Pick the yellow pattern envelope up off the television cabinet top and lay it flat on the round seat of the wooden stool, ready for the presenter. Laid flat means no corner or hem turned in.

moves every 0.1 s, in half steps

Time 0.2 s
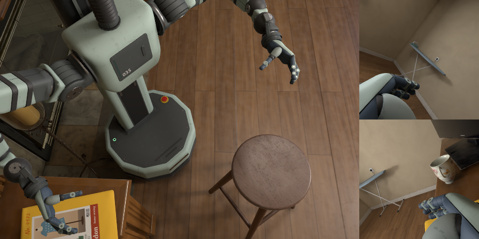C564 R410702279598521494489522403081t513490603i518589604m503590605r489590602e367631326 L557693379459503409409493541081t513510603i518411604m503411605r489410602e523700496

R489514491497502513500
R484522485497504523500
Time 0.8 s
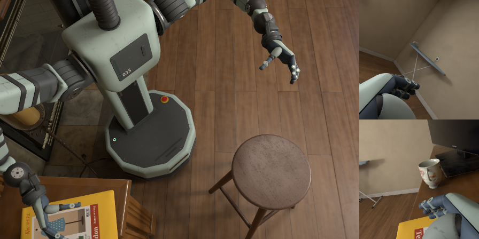C564 R404711273586548486478512403081t513490603i518589604m503590605r489590602e374629324 L557693379459503409409493541081t513510603i518411604m503411605r489410602e523699496

R479538478494508536500
R480542477494506533500
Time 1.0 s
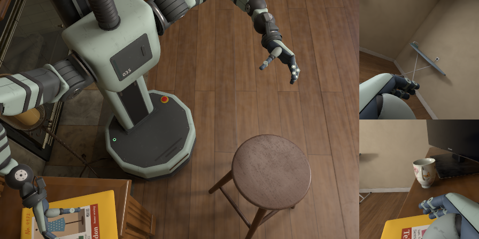C564 R402716270579559483474507404081t513490603i518589604m503590605r489590602e379629323 L557693379459503409409493541081t513510603i518411604m503411605r489410602e523699496

R480546477494506531500
R479550475495506526500
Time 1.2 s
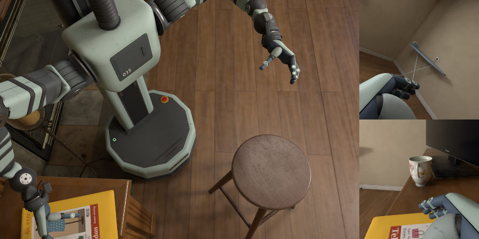C564 R399721267572567481472502404081t513490603i518589604m503590605r489590602e382630320 L557693379459503409409493541081t513510603i518411604m503411605r489410602e523699496

R480550477496506525500
R482548481497504520500
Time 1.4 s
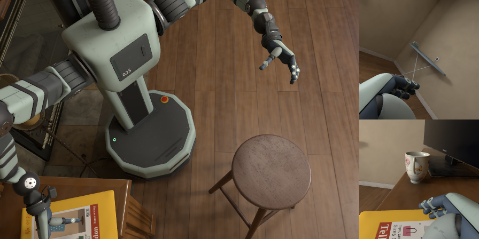C564 R397727265565572479470498405081t513490603i518589604m503590605r489590602e383633318 L557693379459503409409493541081t513510603i518411604m503411605r489410602e523699496

R486542486496504518500
R489528491497504513500
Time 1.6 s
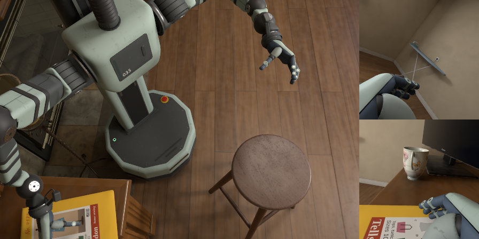C564 R396731263561576477469496405081t513490603i518589604m503590605r489590602e384636315 L557693379459503409409493541081t513510603i518411604m503411605r489410602e523700496

hold
hold
